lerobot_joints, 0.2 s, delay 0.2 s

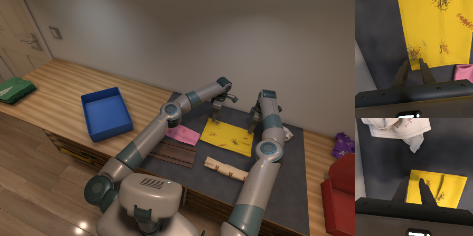R joints 104 8 -113 29 -65 92 -77, 823 -186 937, 0 0 -100, -99 -10 0, 34. L joints 100 -3 -95 29 100 -96 -52, 798 39 938, 0 0 -100, -99 -10 0, 34. Torso joints 571. Base. Camera -41 -122 1820, 60 30 -74, 49 -87 3
{"right_j1.pos": 103.7, "right_j2.pos": 7.8, "right_j3.pos": -112.9, "right_j4.pos": 29.3, "right_j5.pos": -65.3, "right_j6.pos": 91.8, "right_j7.pos": -76.6, "right_grip.pos": 27, "left_j1.pos": 100.2, "left_j2.pos": -2.6, "left_j3.pos": -95.1, "left_j4.pos": 29.1, "left_j5.pos": 99.7, "left_j6.pos": -96.0, "left_j7.pos": -52.3, "left_grip.pos": 27, "t1.pos": 571.2, "forward.pos": 0.0, "left.pos": 0.0, "turn_left.pos": 0.0}

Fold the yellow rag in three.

{"right_j1.pos": 103.0, "right_j2.pos": 8.9, "right_j3.pos": -113.0, "right_j4.pos": 31.6, "right_j5.pos": -65.7, "right_j6.pos": 90.1, "right_j7.pos": -75.7, "right_grip.pos": 27, "left_j1.pos": 99.0, "left_j2.pos": -2.3, "left_j3.pos": -95.1, "left_j4.pos": 29.3, "left_j5.pos": 99.1, "left_j6.pos": -94.9, "left_j7.pos": -52.4, "left_grip.pos": 27, "t1.pos": 571.2, "forward.pos": 0.0, "left.pos": 0.0, "turn_left.pos": 0.0}
